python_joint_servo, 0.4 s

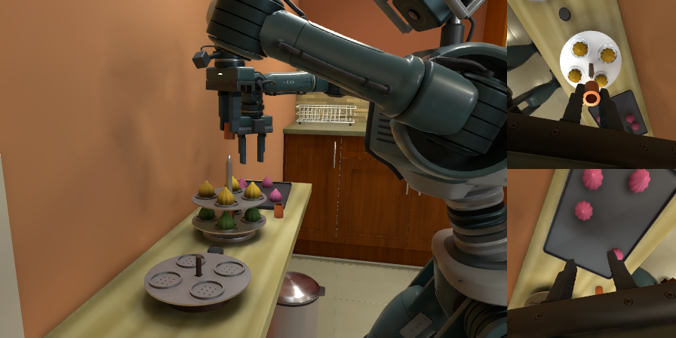R joints 104 53 -102 101 -81 88 -87, 465 -254 982, -1 1 -100, -71 -70 0, 46. L joints 112 13 -91 84 -69 96 -54, 447 3 1102, 1 -1 -100, 81 -58 2, 22. Torso joints 378. Base. Camera 188 800 1188, 24 -95 -21, -97 -25 1
right.servo_j([1.813, 0.917, -1.772, 1.764, -1.419, 1.538, -1.524])
right.gripper.move(0.046)
left.servo_j([1.958, 0.236, -1.582, 1.469, -1.212, 1.669, -0.937])
left.gripper.move(0.022)
torso.move(0.378)
base.move(0.000, 0.000, 0.000)

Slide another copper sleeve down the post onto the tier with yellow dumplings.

left.servo_j([1.931, 0.245, -1.610, 1.505, -1.235, 1.624, -0.923])
left.gripper.move(0.019)
